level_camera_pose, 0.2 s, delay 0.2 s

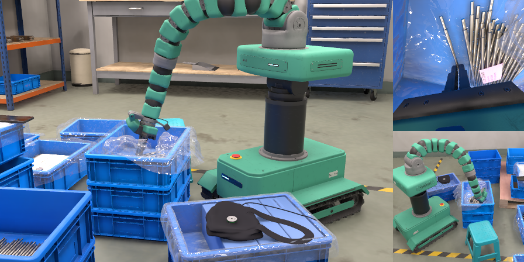R -235 577 1685, -29 94 -19, 56 0 -83, 5. Camera 812, 0 28 96, 100 0 0
R441644671471594481556500417005

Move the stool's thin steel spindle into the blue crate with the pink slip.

R441644671472594481556500417020
